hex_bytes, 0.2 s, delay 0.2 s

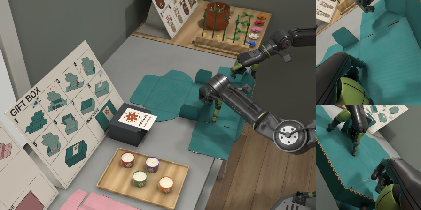R 344 902 1216, -27 96 -6, -93 -28 -24, 32, tips 16 14 108, 16 79 108, 6 43 74, -10 40 66, -22 39 60. L 218 936 1071, -1 100 1, 0 1 -100, 72, tips 16 13 122, 16 -105 124, 6 -43 74, -10 -40 66, -21 -39 59. Base. Camera 948, 1 65 76, 100 -1 0

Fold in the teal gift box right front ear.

9358CC818805868670AF980280C7F1800800800800800800800800800800800800800800800800800800679800800800800800800800800800800800800800800800800800800
